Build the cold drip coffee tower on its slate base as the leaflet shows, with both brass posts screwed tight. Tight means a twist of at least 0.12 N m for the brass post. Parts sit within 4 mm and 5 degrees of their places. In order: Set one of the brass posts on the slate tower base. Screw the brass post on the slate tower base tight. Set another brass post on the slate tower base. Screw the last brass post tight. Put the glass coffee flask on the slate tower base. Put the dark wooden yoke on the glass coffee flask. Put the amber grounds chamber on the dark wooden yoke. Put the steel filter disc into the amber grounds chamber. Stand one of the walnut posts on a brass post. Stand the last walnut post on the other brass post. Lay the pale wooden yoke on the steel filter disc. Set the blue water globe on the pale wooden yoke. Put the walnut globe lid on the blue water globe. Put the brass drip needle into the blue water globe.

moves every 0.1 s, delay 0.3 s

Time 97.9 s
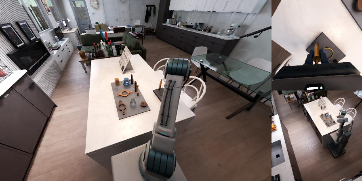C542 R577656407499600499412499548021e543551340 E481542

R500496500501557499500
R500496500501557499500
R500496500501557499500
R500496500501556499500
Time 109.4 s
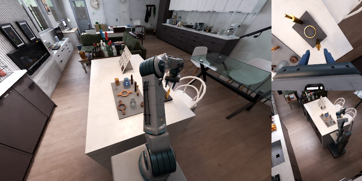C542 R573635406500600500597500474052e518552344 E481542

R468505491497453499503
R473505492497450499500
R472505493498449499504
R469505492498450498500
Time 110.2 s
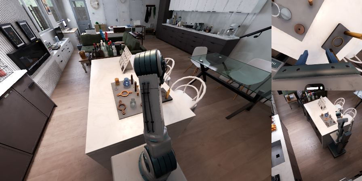C542 R544637399506600497548500588062e510540328 E481542

R462508492500450497500
R461508492500450498500
R461507492501449498506
R461507492501449498500
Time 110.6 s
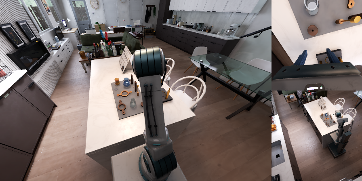C542 R529641395510600503476500597068e509535321 E481542

R460507491501450499500
R460508492502450499500
R462508492502450499506
R467508493502451499500
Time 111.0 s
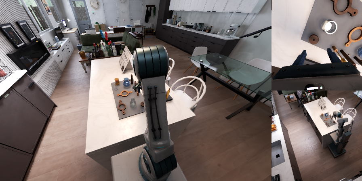C542 R512644392508599510417501556074e509532316 E481542

R471509494502455500500
R478512496501470501500
R483514497500486501500
R490512499
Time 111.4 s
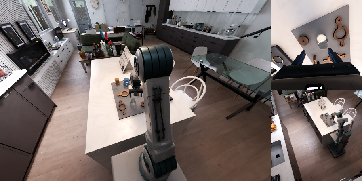C542 R497647389499599516401501488080e511531314 E481542

R496508499
R500503500
hold
hold
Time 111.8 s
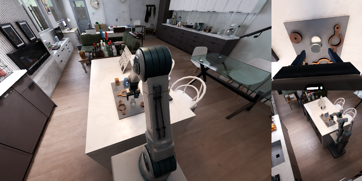C542 R491652388495599516405500469080e511532316 E481542

hold
R502513501
R502527502
R501536503
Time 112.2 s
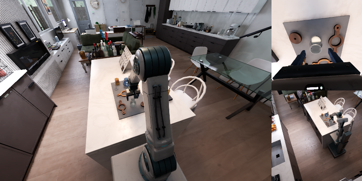C542 R491652388495599516405500469080e511533317 E481542

R500535503
R500533502
R499529503
R499518502
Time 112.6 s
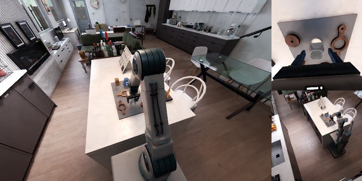C542 R492663389495599515405500469080e510536323 E481542

hold
hold
R501499500500500499460
R500500500500500499460
